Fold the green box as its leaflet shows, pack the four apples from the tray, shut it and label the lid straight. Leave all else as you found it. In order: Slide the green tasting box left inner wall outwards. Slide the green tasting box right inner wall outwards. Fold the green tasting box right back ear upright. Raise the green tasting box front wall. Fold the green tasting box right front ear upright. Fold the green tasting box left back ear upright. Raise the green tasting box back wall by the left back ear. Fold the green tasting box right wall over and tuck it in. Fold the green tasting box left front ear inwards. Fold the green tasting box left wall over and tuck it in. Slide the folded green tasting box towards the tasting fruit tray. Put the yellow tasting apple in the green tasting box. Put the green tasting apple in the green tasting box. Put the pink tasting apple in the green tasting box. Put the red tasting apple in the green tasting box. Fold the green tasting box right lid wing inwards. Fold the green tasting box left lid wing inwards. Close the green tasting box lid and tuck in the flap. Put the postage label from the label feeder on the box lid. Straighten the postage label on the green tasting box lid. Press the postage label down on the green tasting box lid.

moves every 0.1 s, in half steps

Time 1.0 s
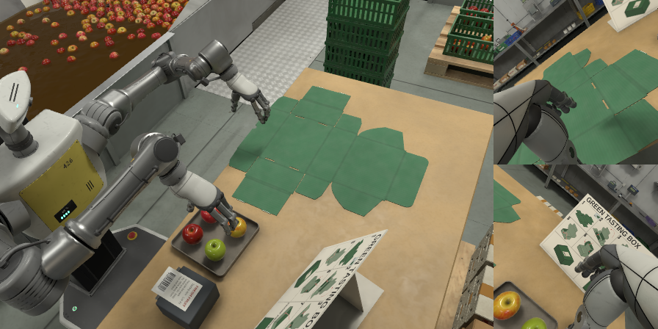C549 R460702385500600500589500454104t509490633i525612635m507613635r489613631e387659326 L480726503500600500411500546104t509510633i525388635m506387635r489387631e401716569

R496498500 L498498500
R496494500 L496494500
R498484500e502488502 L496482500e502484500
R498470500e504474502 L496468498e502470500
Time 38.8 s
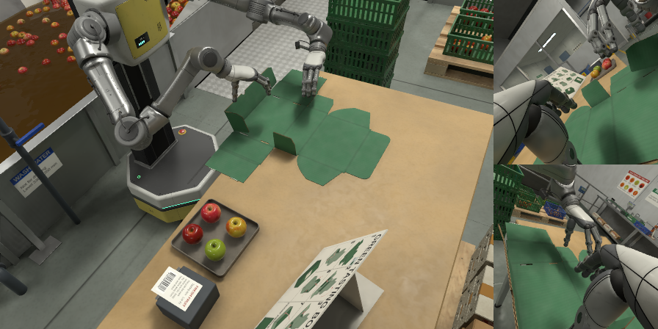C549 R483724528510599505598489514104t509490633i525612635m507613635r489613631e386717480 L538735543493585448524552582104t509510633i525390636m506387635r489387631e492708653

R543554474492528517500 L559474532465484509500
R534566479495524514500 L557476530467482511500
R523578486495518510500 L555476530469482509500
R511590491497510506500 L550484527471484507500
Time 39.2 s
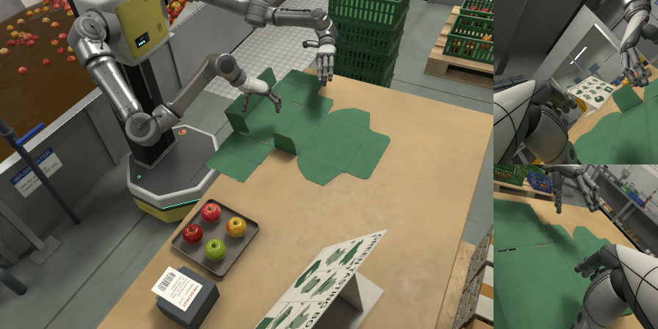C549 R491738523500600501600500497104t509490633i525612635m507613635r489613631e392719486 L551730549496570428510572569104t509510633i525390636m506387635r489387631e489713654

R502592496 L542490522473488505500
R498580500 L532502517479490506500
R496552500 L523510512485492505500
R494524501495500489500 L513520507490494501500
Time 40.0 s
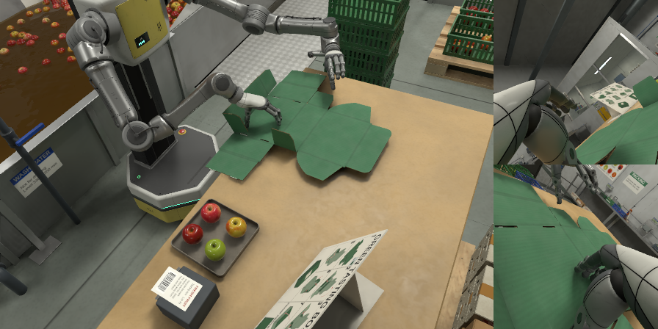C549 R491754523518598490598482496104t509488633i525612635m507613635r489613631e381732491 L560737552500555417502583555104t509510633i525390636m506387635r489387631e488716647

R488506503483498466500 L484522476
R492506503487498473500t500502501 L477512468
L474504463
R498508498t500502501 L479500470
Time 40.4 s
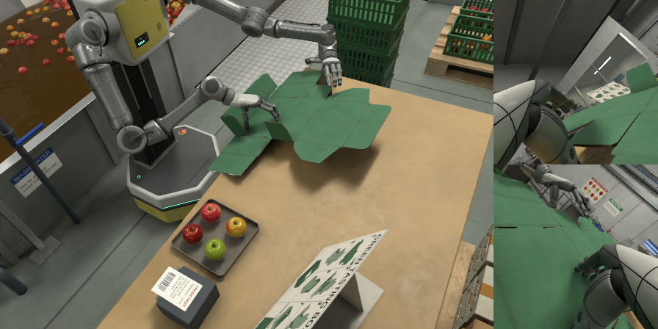C549 R490753524535592481594465499104t509489633i525612635m506613635r489613631e374738494 L556740546500555417502583555104t509510633i525390636m506387635r489387631e486718644

Rt500503501 L489500485
L496498496
hold
hold
Rt500503501m500499501
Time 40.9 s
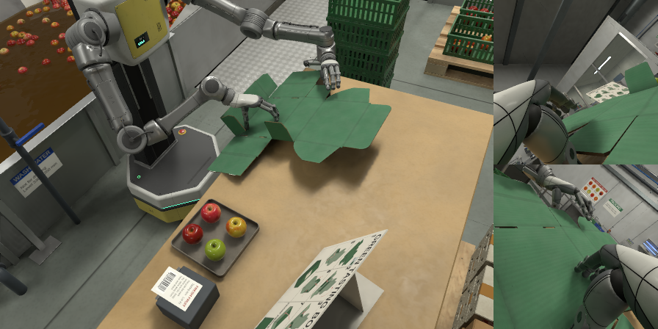C549 R490753524534592481594465499104t509489633i525612635m506613635r489613631e374738494 L555740544500555417502583555104t509510633i525390636m506387635r489387631e485719643

Rt500504501 L496488502
L485454511
L472422515
R500510498 L463414508502500500500e502500562
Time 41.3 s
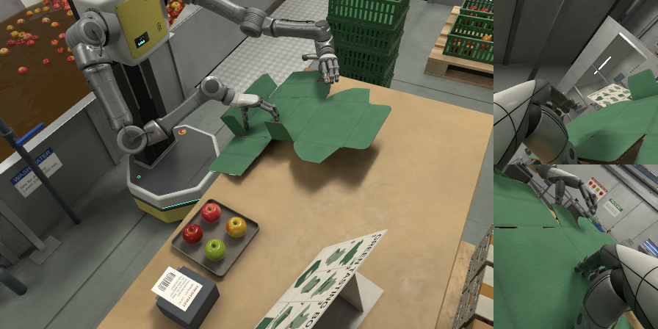C549 R490753524534592481594465499104t509489633i525612635m506613636r489613631e374738494 L553732546500556417502583556104t509510633i525390636m506387635r489387631e485721650

R500510496502500500500t501505502 L462426494e507488547
R502510496505500507500 L464448478504500500500e508486523
R503510494509500513500 L469472465506500501500e508490499
R505510492512500519500 L476496453508502501500e508488479
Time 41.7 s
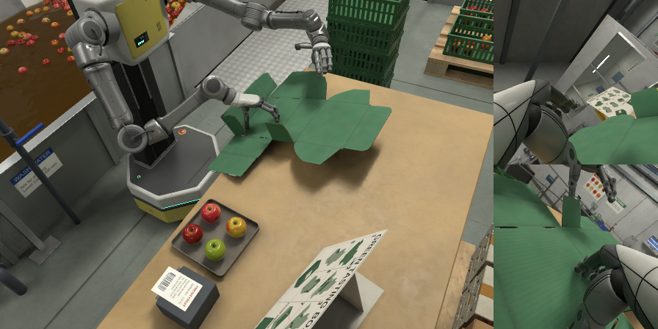C549 R490753524530594484595469499104t509489633i525612635m506613635r489613631e375737493 L546721542500558419501581558104t509511633i525390636m506387635r489387631e486718657

R507510493514500523500 L481516446510502501500
R507510493515500528500m500498500 L484530442514500499500
R505510494515500528500t501505502 L484540442516498500500
R505510494515500528500 L483542444516500500500
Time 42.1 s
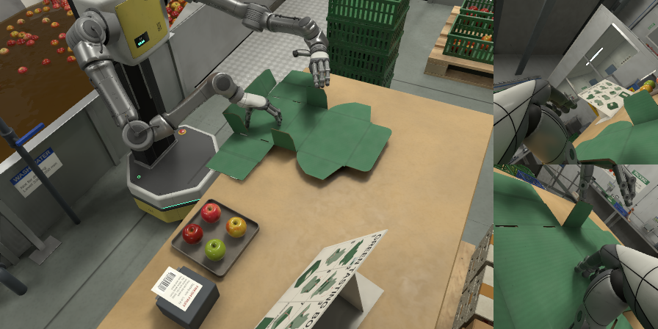C549 R491754523511599493599488496104t509489633i525612635m506613635r489613631e383730490 L543727531499566425501575566104t509511633i525390636m506387635r489387631e488716650

R503510494516500526500 L481542448516500500500
R500508496511500515500 L478536454518498500500t500498500
L478532458518498500500
Rt500499500 L481532464518500500500t500499500
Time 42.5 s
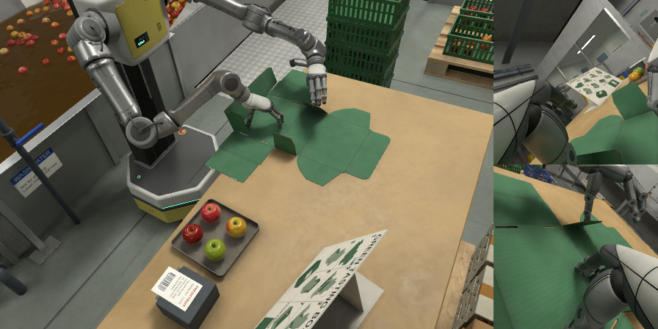C549 R492754523501600500600499496103t509493634i525612635m506613634r489613631e387727490 L539735522499575433501567575104t509510633i525390636m506387635r489387631e489714643

Rt500497499 L483534468516500500500e505482466
Rm500497502 L485538472516500500500
Rt500497499 L488534477516500500500
L493522487t500498500
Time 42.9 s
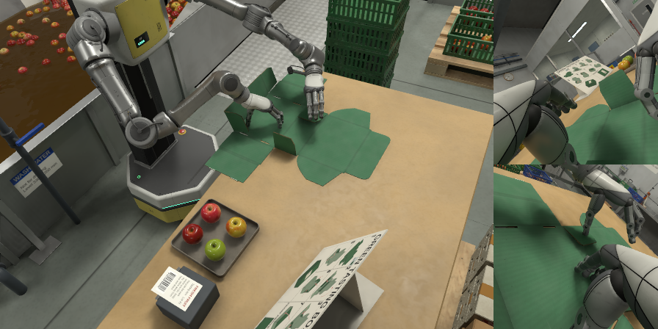C549 R492754523502600500600498496104t509491633i525612635m507613635r489613631e387727490 L536743516499582443502557582104t509510633i525390636m506387635r489387631e489710636

Rt500498500 L496498498t500498500
L501466506t501496501
Rm500497502 L507432515t500497501
Rt500501500 L507414529
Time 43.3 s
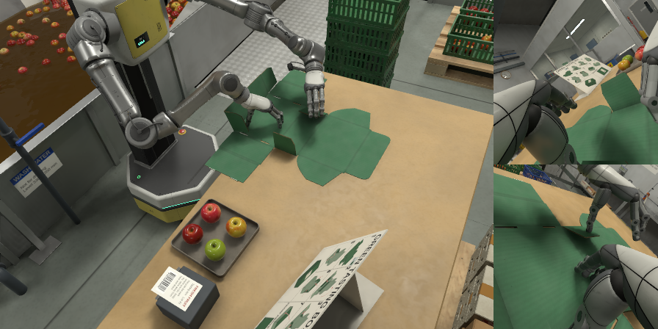C549 R492754523502600500600498496104t509489633i525612635m507613635r489613631e387727490 L537737517499583444501556583103t509507633i525390636m506387635r489387631e491707638

L506418539500500500500t500500501
L507422547t500503500e522462546
L508432545
L505458529
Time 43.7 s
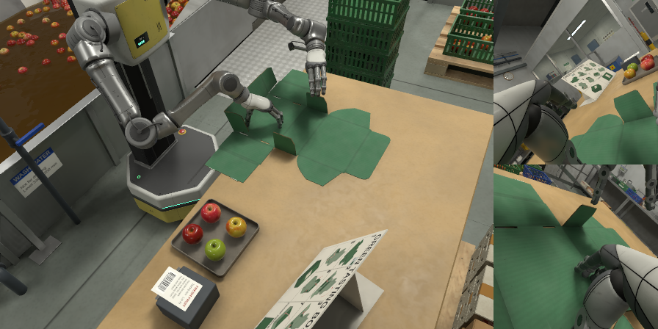C549 R492754523502600500600498496104t509490633i525612635m507613636r489613631e387727490 L538721526500583444501556583104t509509633i525390636m506387635r489387631e496700649

hold
Rm500497501 L498498500
hold
Rm499497501
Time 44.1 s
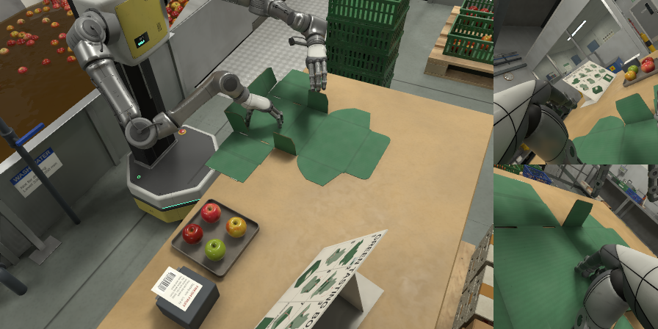C549 R492754523502600500600498496104t509490633i525612635m507613635r489613631e387727490 L539719527499583444501556583104t509510633i525390636m506387635r489387631e496699650

hold
R496506500t501505501i499497500m500496500r500498500 L500500502502502498500t500499501i500499500m500502500r500502500
R498494500501498506500t501509501i499494500m500494500r500494500 L501502512509510491500t501495501i500503500m500506500r500506500
R500484500501494506500t502511501i500491500m500490500r500491500 L502502524516518483500t501492501i500507500m500509500r500509500
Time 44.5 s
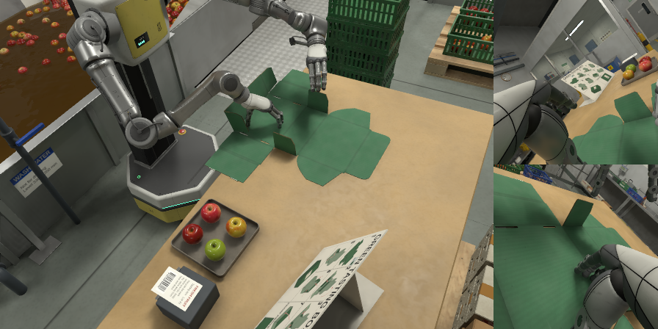C549 R492754523501600500600499496099t509495634i525608635m507612635r489610631e387727489 L539720528500584446505553584102t509508633i525390636m506390635r489389631e496698650

R504482498500482504500t501505500i500495500m500489500r500490500e516468481 L501500530520522480500t502490501i500510500m500510500r500510500
R506486497500470504500t501504500i500494500m500495500r500495500 L499500532520524480500t501493500i500510500m500510500r500510500
R509490495500464502500t500503500m500495500r500496500 L499502532520524480500i500510500m500510500r500510500
R511494495500462502500t501515501i500492501 L501502530520522480500t501497499i500510500m500511500r500511500
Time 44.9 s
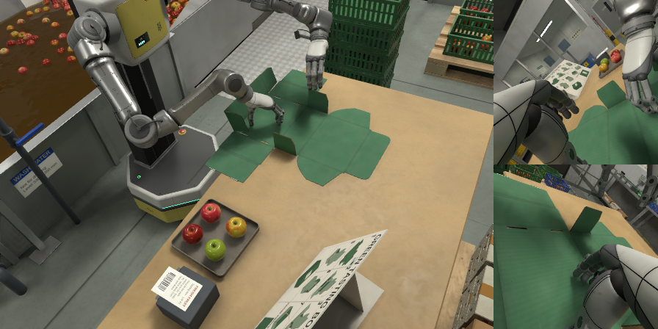C549 R493751522498600499599502515082t511502634i525600635m506601635r489601631e390720485 L540721535505591458527539588078t511498634i525404636m506403635r489403631e498693650

R511494495500462502500t500501500i500499500m500498500 L501504530522522480500t501494500i500510500m500511500r500511500
R511494495500464502500r500499500 L501504528522522480500t501491500i500510500m500511500r500511500
R511496495500464502500 L504506522522522480500t502491500i500505500m500505500r500505500
R510496497500464500500 L507510511522520480500t502491500i500505500m500505500r500505500
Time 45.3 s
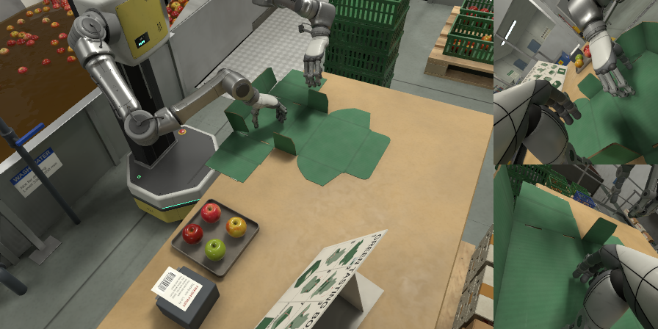C549 R496751521497600498591503541079t511504634i525599635m506599635r489600631e393713482 L541723541513595471545520587057t512489634i525416636m506416635r489415631e499687648

R511496495500464502500 L509518489524518480500t502491500i500504500m500504500
R511496495500464502500 L513522473524514482500t500497499i500504499m500502499r500503500
R511494495500464502500 L508528477517508488500t501486498i499510498m500506499
R508498497500466502500 L501530490509502493500t500499500i501500500m500501500
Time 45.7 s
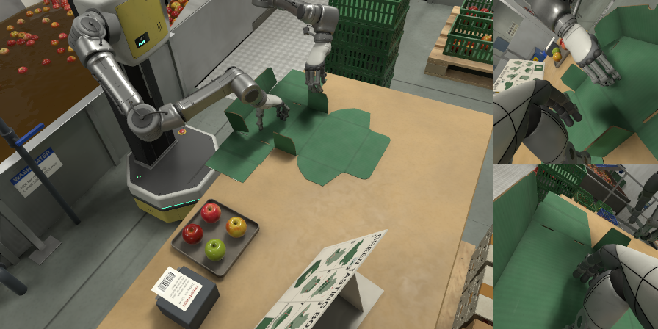C549 R499750520496600497577505563080t511503634i525599635m506599635r489600631e398707482 L545728538522596484555502583043t514480634i524422635m506420635r489418631e499683636

R506508499500474500500 L498520500t500497500i500500501
R504520500500482500500 L498506502500500498500t499503501i501495501m500498501
R500524500 Li500498500
R498522500 Lm500499500
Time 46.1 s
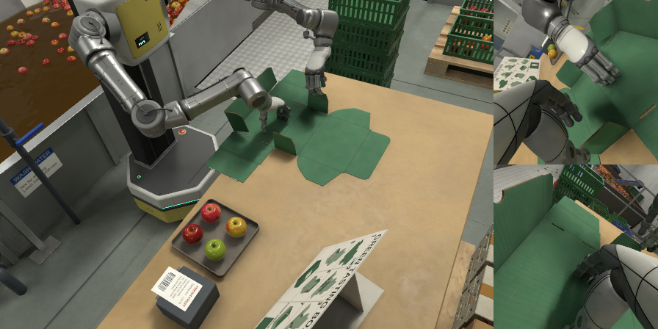C549 R500753520497600496567505574079t511503634i525599635m506598635r489600631e401706484 L545731538523596485556500583043t514479634i525420636m506420636r489419631e499684636

R496528500
R496534500m500501501
hold
Rm500502502
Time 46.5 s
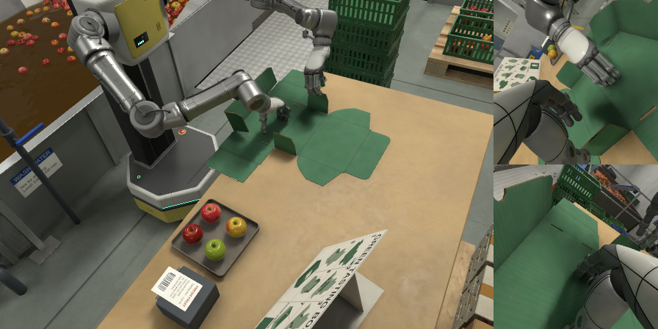C549 R500754520500600499567501574078t511503634i525598635m506597634r489600631e400707484 L544730538523596485556500583044t514479634i525420635m506419635r489419631e499684635

hold
Rm500503502
Ri500502501m500504502
hold
Rm500505502 L502500500
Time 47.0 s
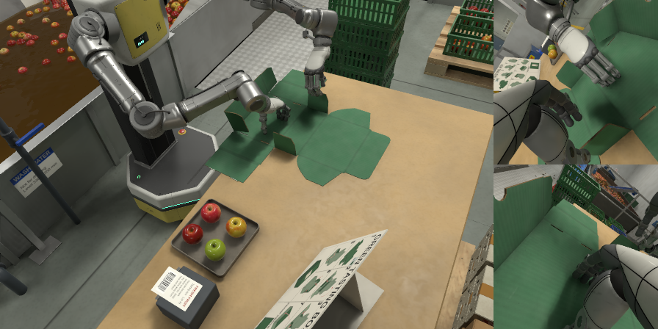C549 R500754520501600500567500574078t511503634i525597636m507597635r489600631e400708484 L544730538523596485555500583044t514479634i525420635m506419635r489419631e499684635

Ri500503500m500505502
R496532500
Rm500506502
Ri500503500
L502502500t500499500
Ri500504500m499507502 L502510500t501495500i500504500m500504500r500504500
L502524500t501494500i500505500m500505500r500505500
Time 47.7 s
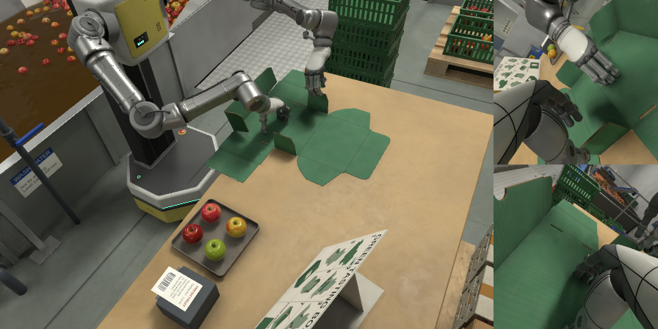C549 R500754520501600500567500574078t511503634i525598636m507597635r489600631e400708484 L545732538523596485555499583039t514477634i525422635m506421635r489421631e499685635

L500534500t501495500i500505500m500505500r500505500e497512492
Rm499507503 L500536500t501495500i500505500m500505500r500505500e497512492
Ri500504500m499508503 L502536500t501496500i500505500m500505500r500505500e497510492
L502538500t501496500i500505500m500505500r500505500e495516489
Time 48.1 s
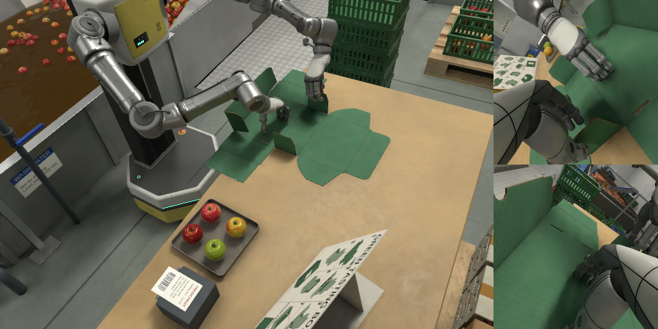C549 R500754520501600500567500574078t511503634i525598636m507597635r489600631e400708484 L545739538523596485556499583026t515471634i525428635m506428635r489427631e498687634

L502528500t501496500i500505500m500505500r500505500
Lt501496500i500505500m500505500r500505500
Ri500505499m499509502 Lt501496500i500505500m500505500r500505500
Lt501496500i500505500m500505500r500505500
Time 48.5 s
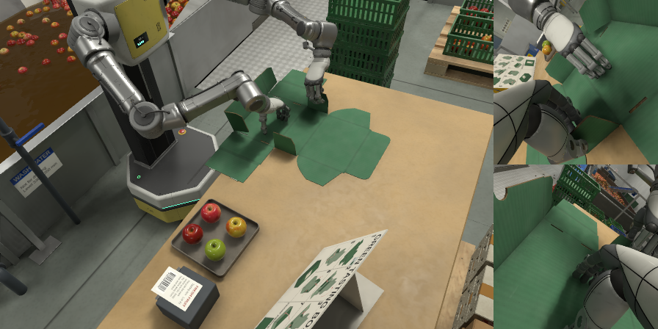C549 R500754520501600499567500574079t511503634i525599635m507598635r489600631e400708484 L545742538523596485555500583015t516466634i525434636m506434635r489434631e497689634

Rm498510502 Lt501496500i500505500m500505500r500505500
Lt501496500i500506500m500505500r500505500
Lt501495500i500506500m500505500r500505500
Ri500501500m498511503 L500502500t501495500i500506500m500505500r500505500
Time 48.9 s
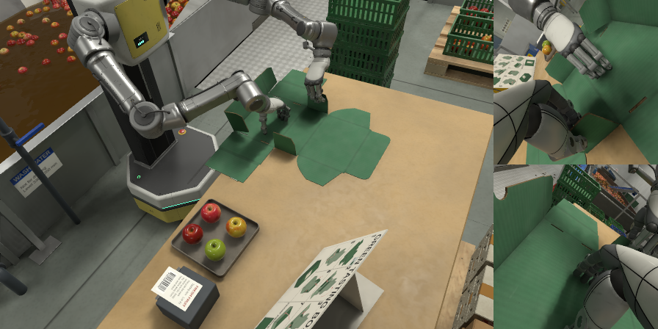C549 R500754520501600499567500574080t511503634i525601635m507597634r489600631e400708484 L545742538523596485555500583004t517461634i525441636m506441636r489440632e497689634

Ri500500501 Lt501495500i500505500m500505500r500505500
Rm498512503 Lt500499500i500502500m500502500r500504500
Ri500499500 Lt501486495i498508496m500503498r500506500
Lt503473488i496514493m500506496
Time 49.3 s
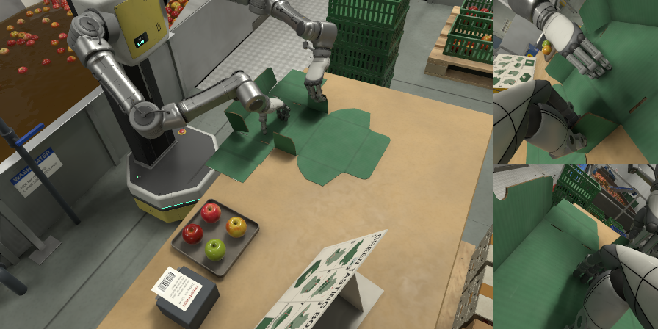C549 R500754520501600499567500574080t511503634i525601635m506597635r489600631e400708484 L545742538523596485555499583000t517459634i525444635m506444635r489445632e497689634

Ri500498500m498513503 Lt504465483i496518491m500508495r500506497
Ri500498500 Lt504467483r500508496
Ri500497500 L498498502t504467484i498519491m499509496
L485488511498500498500t504467484r500507497
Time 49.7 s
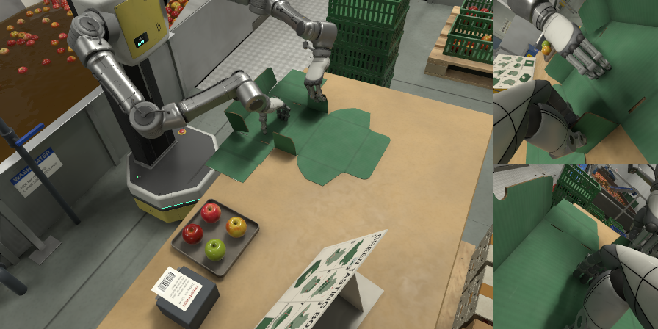C549 R500754520501600499567500574079t511503634i525600635m507597635r489600631e400708484 L544741538524596485556499583000t517458634i523445635m507444635r488445632e497689634

L470480521496500496500t504467483
Ri500498500m498514503 L459480528494498495500t504466483m499508496
Rm498515503 L455484530494498495500t504466483m499507496
L453490529495498493500t504466482
